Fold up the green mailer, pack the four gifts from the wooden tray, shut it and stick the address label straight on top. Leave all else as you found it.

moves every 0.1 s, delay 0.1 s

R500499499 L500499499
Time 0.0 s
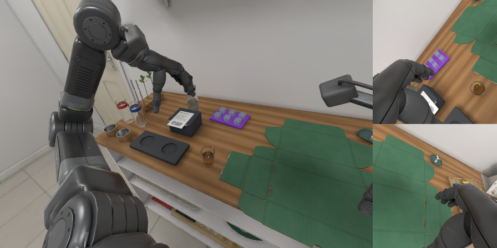C537 R566567284500600500580500560096t515488623i521606624m504606625r487607622l472604602e596523207 L482550342500600500420500440096t515512623i521394624m504394625r487393622l472396602e408556331 E554531

R500496498 L499496498
R499490498e498494500 L499490498e500494500
R499481498501500499500e496487499 L499481497501500499500e500486500
R498474498e494481498 L499474497e500480500
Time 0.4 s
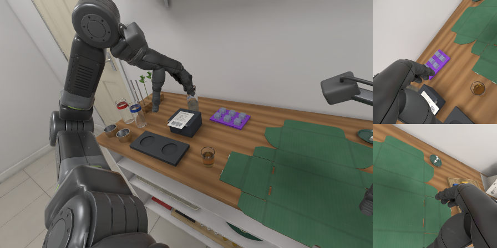C537 R566566284500600500580500560096t515488623i521606624m504606625r487607622l472604602e596523207 L483549342500600500420500440096t515512623i521394624m504394625r487393622l472396602e409557332 E554531

R499475498e494482497 L499475497e499479499
R499480498e495484498 L499480498e497480498
R500484499e496485498 L500484499e496482497
R500485499e496484498 L500484499e496483497
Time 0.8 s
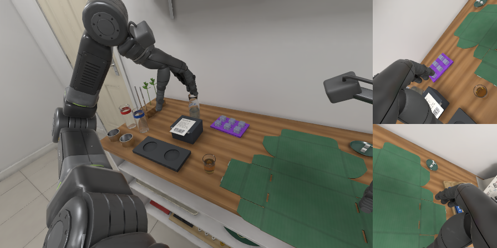C536 R570565286501600500580499560096t515488623i521606624m504606625r487607622l472604602e598524208 L487548345501600500420501440096t515512623i521394624m504394625r487393622l472396602e413557335 E554531

R501483499e496484498 L501482499e497482498
R501483499e496484498 L501483499e497482498
R501484499e496484498 L501484499e496482497
R500484499e496484498 L500484499e496482497
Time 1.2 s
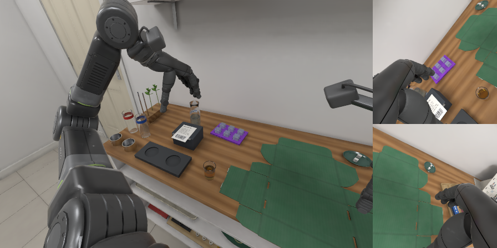C535 R573566289501600500580499560096t515488623i521606624m504606625r487607622l472604602e600526209 L490549347501600500420501440096t515512623i521394624m504394625r487393622l472396602e416557337 E554531

R500482499e496483498 L500482499e497481498
R501483499e496484499 L501482499e497481498
R501484499e497484499 L501482499e497481498
R501483499e497483499 L501483499e497481498
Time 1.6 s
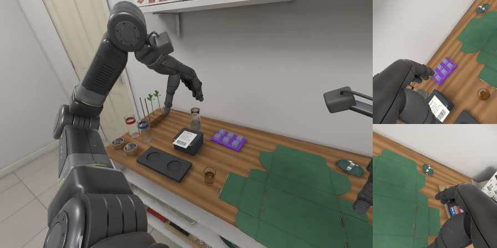C534 R577568291501600500580499559096t515488623i521606624m504606625r487607622l472604602e602527211 L494551350501600500420501441096t515512623i521394624m504394625r487393622l472396602e418556338 E554531

R501483499e497483499 L501482499e497481498
R501482499500500501500e497483499 L501482499e498480498
R501485499e498484499 L501484500500500501500e497481498
R501490499e499487500 L502489500e496485498
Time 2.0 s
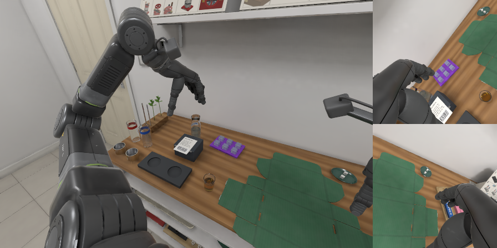C533 R579569293500600500581500559096t515488623i521606624m504606625r487607622l472604602e603529212 L497552352501600500420501441096t515512623i521394624m504394625r487393622l472396602e420557340 E554531

Le497492498
R501499500 Le498499499
Le500502500
Le500501500
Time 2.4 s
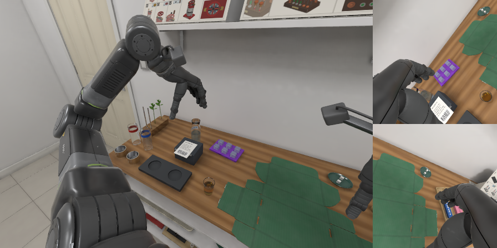C532 R581572294500600500580500559096t515488623i521606624m504606625r487607622l472604602e604529212 L498554353500600500420500441096t515512623i521394624m504394625r487393622l472396602e420557340 E554531

Le500501500
hold
R501499498
hold
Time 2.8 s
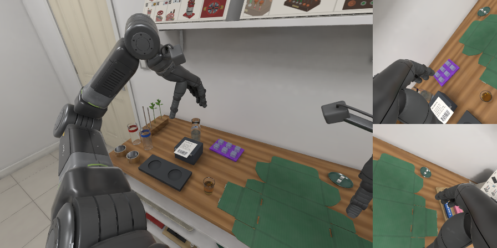C532 R580571294500600500580500559096t515488623i521606624m504606625r487607622l472604602e604529212 L498554353500600500420500441096t515512623i521394624m504394625r487393622l472396602e420557340 E554531

R500500499500500501500
R496502500501500503500
R492504501502501507500e501502500
R487506502503502512500e502504499
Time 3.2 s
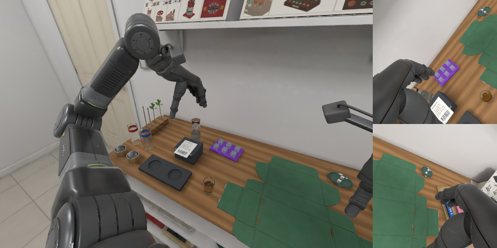C532 R579572294496600501581503559096t515488623i521606624m504606625r487607622l472604602e604530212 L498554353500600500420500441096t515512623i521394624m504394625r487393622l472396602e420557340 E554531

R482508503505503517500e503506498
R476509504506504522500e504509498
R470508505506505526500e505508496
R465507505506507531500e505511497
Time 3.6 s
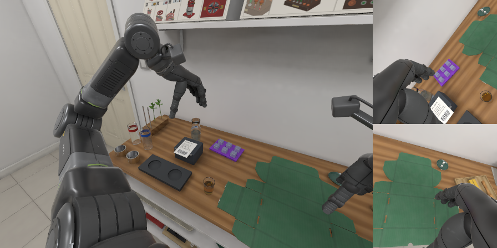C533 R571575296474596508581518556096t515488623i521606624m504606625r487607622l472604602e605532211 L498554353500600500420500441096t515512623i521394624m504394625r487393622l472396602e420557340 E554531

R461503505506510536500e506512495
R459498505505513540500e507515494
R459490505504515545500e507516493
R459482506502518550500e508518491
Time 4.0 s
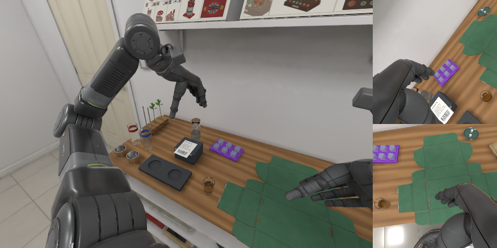C532 R553575299434572521571551548096t515488623i521606624m504606625r487607622l472604602e608536209 L498554353500600500420500441096t515512623i521394624m504394625r487393622l472396602e420557340 E554531

R464473507500521554500e508519490
R471465508496523558500e508519491
R481458509493524561500e507519489
R494454511490525565500e507522488
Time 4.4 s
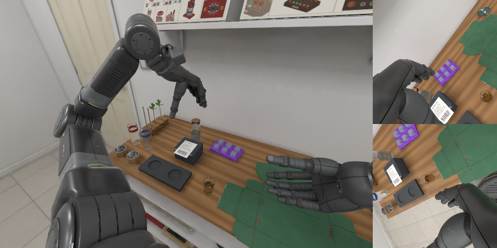C532 R539562303411513544528591531096t515488623i521606624m504606625r487607622l472604602e611543206 L498554353500600500420500441096t515512623i521394624m504394625r487393622l472396602e420557340 E554531

R509452513488526567500e507523486
R524454514485525568500e506525487
R539459514484525570500e505524486
R552467513482525572500
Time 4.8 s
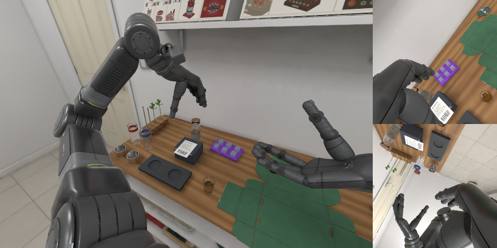C532 R547540311457453577443580517096t515488623i521606624m504606625r487607622l472604602e614553199 L498554353500600500420500441096t515512623i521394624m504394625r487393622l472396602e420557340 E554531

R564479511482525574500
R571493508482523574500
R576509504483523573500
R578522498484524572500
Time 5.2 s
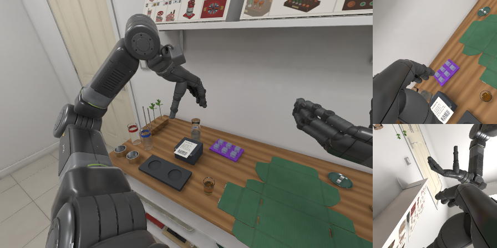C532 R576537316530469590406503533096t515488623i521606624m504606625r487607622l472604602e615562193 L498554353500600500420500441096t515512623i521394624m504394625r487393622l472396602e420557340 E554531

R573534492485524568500
R567544485487525565500e500518484
R559550479488526560500 L500499499
R551554473488527556500
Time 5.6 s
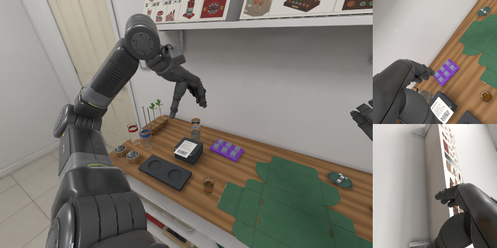C532 R601552312559522578440447560096t515488623i521606624m504606625r487607622l472604602e615567188 L498554353500600500420500441096t515512623i521394624m504394625r487393622l472396602e420557340 E554531

R543554468488527551500
R534553464489527545500
R526550462489527540500
R518546461488525535500
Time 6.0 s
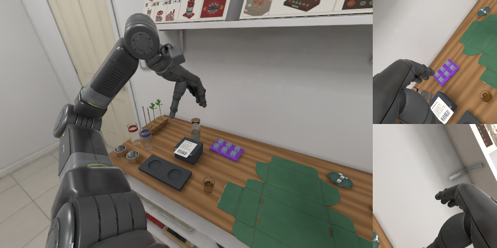C532 R616575298551570550506439579096t515488623i521606624m504606625r487607622l472604602e614573182 L498554353500600500420500441096t515512623i521394624m504394625r487393622l472396602e420557340 E554531

R512541461488523531500
R507536462489521527500
R503530464489519522500
R500525467490516519500
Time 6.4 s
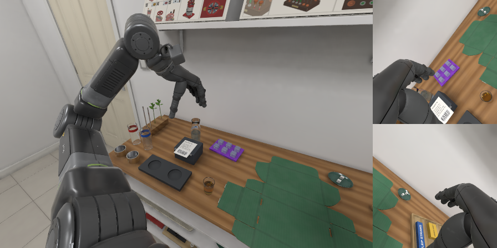C532 R620592283528593525552463577096t515488623i521606624m504606625r487607622l472604602e613576178 L498554353500600500420500441096t515512623i521394624m504394625r487393622l472396602e420557340 E554531

R499520471491514516500
R498516475492511513500
R498512479493509509500
R498509484495506507500
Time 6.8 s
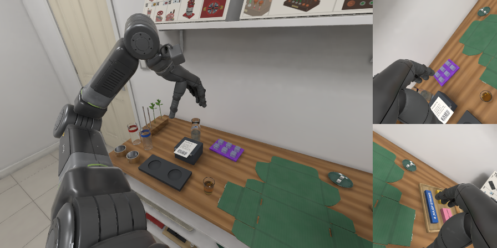C532 R618600272511599510570485570096t515488623i521606624m504606625r487607622l472604602e613577175 L498554353500600500420500441096t515512623i521394624m504394625r487393622l472396602e420557340 E554531

R499505490497504504500
R499502495498502502500
R500500498
hold
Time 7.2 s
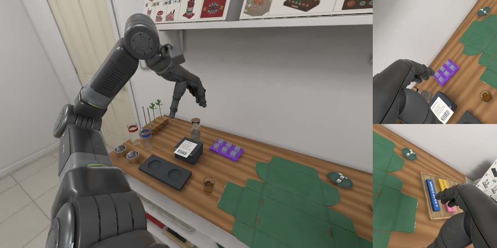C532 R617602268507600506574491566096t515488623i521606624m504606625r487607622l472604602e613577173 L498554353500600500420500441096t515512623i521394624m504394625r487393622l472396602e420557340 E554531

hold
hold
hold
R501499499
